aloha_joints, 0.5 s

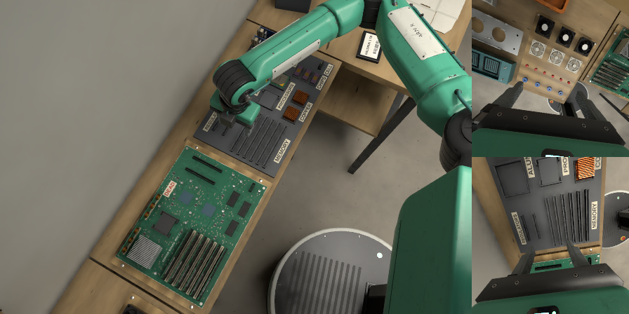R joints 69 60 -77 113 -102 89 -25, 518 -308 79, 0 0 -100, -97 23 0, 66. L joints 92 65 -83 115 94 -98 51, 511 333 224, 0 0 -100, 0 -100 0, 110. Torso joints 636. Base. Camera 399 97 981, 10 -33 -94, -96 -27 0
[1.603, 1.128, -1.442, 2.005, 1.649, -1.708, 0.883, 1.00, 1.197, 1.051, -1.341, 1.981, -1.781, 1.556, -0.434, 0.60, 0.636, 0.000, 0.000, 0.000]

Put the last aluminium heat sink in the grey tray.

[1.603, 1.129, -1.442, 2.006, 1.649, -1.707, 0.883, 1.00, 1.228, 0.745, -1.351, 1.855, -1.820, 1.623, -0.269, 0.60, 0.636, 0.000, 0.000, 0.000]
